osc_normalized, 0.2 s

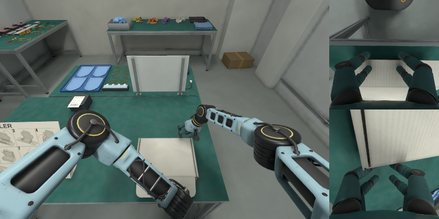R 596 -109 82, 8 36 -93, -4 93 36, 23, tips 19 -20 130, 19 19 131, -19 20 131, -19 -20 131. L 288 -36 79, 28 0 -96, -1 100 0, 58, tips 18 37 131, 19 -37 131, -19 -37 131, -19 37 131. Base. Head 0 45. Camera 135 -1 748, 71 0 -71, 0 -100 0

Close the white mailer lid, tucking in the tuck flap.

[0.000, 0.000, 0.000, 0.000, 0.000, 0.000, 0.59, 0.000, 0.000, 0.000, 0.000, 0.000, 0.000, 0.000, 0.000, 0.000, 0.000, 0.000, 0.000, 0.005, -0.002, -0.116, 0.000, 0.000, 0.000, -0.04, 0.000, 0.000, 0.000, 0.000, 0.000, 0.000, 0.000, 0.000, 0.000, 0.000, 0.000, 0.000, 0.000, 0.000, 0.000, 0.000, 0.000]
